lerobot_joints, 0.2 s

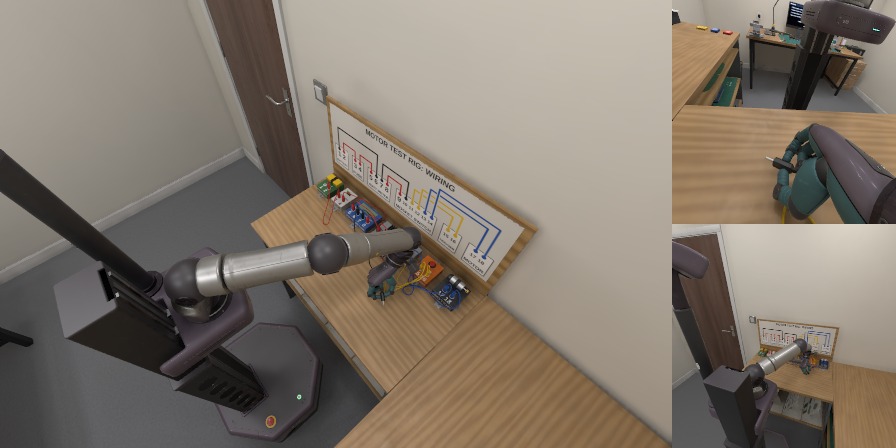R joints 32 83 31 48 -43 99 -149, 507 -245 859, -17 -37 -91, -90 43 -1, 2, tips 17 34 106, 18 58 108, 6 45 64, -10 42 57, -22 42 52. Torso joints 778. Base. Camera 174 -523 1862, 33 50 -80, 78 -62 -7
{"j1.pos": 31.6, "j2.pos": 83.1, "j3.pos": 31.2, "j4.pos": 47.7, "j5.pos": -43.0, "j6.pos": 99.2, "j7.pos": -149.2, "grip.pos": 2, "thumb_x.pos": 17.0, "thumb_y.pos": 34.0, "thumb_z.pos": 105.9, "index_x.pos": 18.3, "index_y.pos": 57.7, "index_z.pos": 108.0, "middle_x.pos": 6.3, "middle_y.pos": 44.8, "middle_z.pos": 63.9, "ring_x.pos": -10.3, "ring_y.pos": 42.1, "ring_z.pos": 57.0, "little_x.pos": -21.7, "little_y.pos": 41.8, "little_z.pos": 51.5, "t1.pos": 778.0, "forward.pos": 0.0, "left.pos": 0.0, "turn_left.pos": 0.0}

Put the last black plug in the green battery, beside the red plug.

{"j1.pos": 38.4, "j2.pos": 75.9, "j3.pos": 37.7, "j4.pos": 60.8, "j5.pos": -31.7, "j6.pos": 93.1, "j7.pos": -138.8, "grip.pos": 0, "thumb_x.pos": 19.0, "thumb_y.pos": 43.0, "thumb_z.pos": 101.9, "index_x.pos": 20.3, "index_y.pos": 48.7, "index_z.pos": 103.0, "middle_x.pos": 6.2, "middle_y.pos": 44.8, "middle_z.pos": 62.9, "ring_x.pos": -10.2, "ring_y.pos": 42.7, "ring_z.pos": 55.8, "little_x.pos": -21.3, "little_y.pos": 42.0, "little_z.pos": 51.2, "t1.pos": 778.0, "forward.pos": 0.0, "left.pos": 0.0, "turn_left.pos": 0.0}
